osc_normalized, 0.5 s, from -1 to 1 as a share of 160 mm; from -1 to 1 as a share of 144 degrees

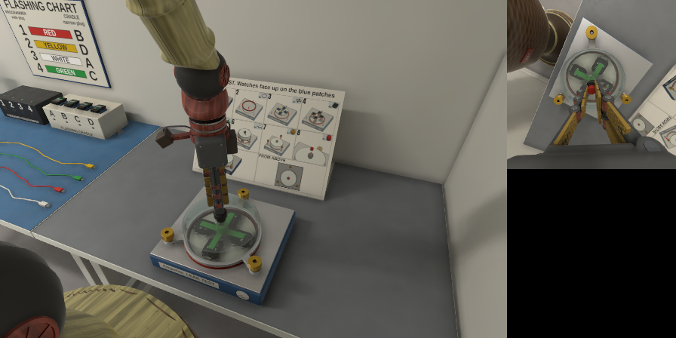R 411 95 939, -1 0 -100, 72 69 0, 15. Base. Camera 66 -241 1393, 65 45 -61, 56 -83 -3

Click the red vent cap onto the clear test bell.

[0.003, 0.002, -0.005, 0.000, 0.000, 0.000, 1.00, 0.000, 0.000, 0.000]
